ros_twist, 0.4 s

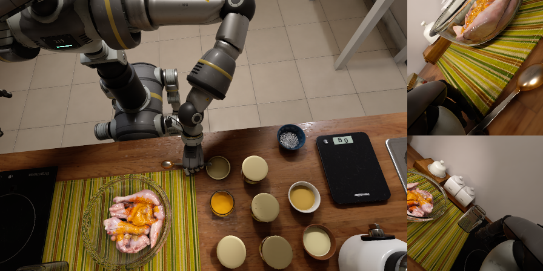R 471 -51 325, 0 0 -100, 100 0 0, 81, tips 13 -10 103, 18 89 104, 3 90 105, -11 90 102, -24 88 86. L 546 341 8, 3 6 -100, -98 21 -2, 9, tips 15 -24 90, 15 -54 92, 5 -36 62, -9 -34 55, -18 -32 50. Camera 756 415 750, -39 -4 -92, 8 99 -7

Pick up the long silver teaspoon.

right_twist: {linear: {x: 0.000, y: 0.000, z: 0.000}, angular: {x: 0.00, y: 0.00, z: 0.00}}
right_gripper: {position: 0.081}
right_thumb: {thumb_x: 0.000, thumb_y: 0.000, thumb_z: 0.000}
right_index: {index_x: 0.000, index_y: 0.000, index_z: 0.000}
right_middle: {middle_x: 0.000, middle_y: 0.000, middle_z: 0.000}
right_ring: {ring_x: 0.000, ring_y: 0.000, ring_z: 0.000}
right_little: {little_x: 0.000, little_y: 0.000, little_z: 0.000}
left_twist: {linear: {x: 0.005, y: 0.001, z: -0.008}, angular: {x: -0.05, y: -0.54, z: 0.07}}
left_gripper: {position: 0.006}
left_thumb: {thumb_x: 0.000, thumb_y: -0.005, thumb_z: 0.000}
left_index: {index_x: 0.000, index_y: 0.005, index_z: -0.002}
left_middle: {middle_x: 0.000, middle_y: 0.000, middle_z: 0.000}
left_ring: {ring_x: 0.000, ring_y: 0.000, ring_z: 0.000}
left_little: {little_x: 0.000, little_y: 0.000, little_z: 0.000}
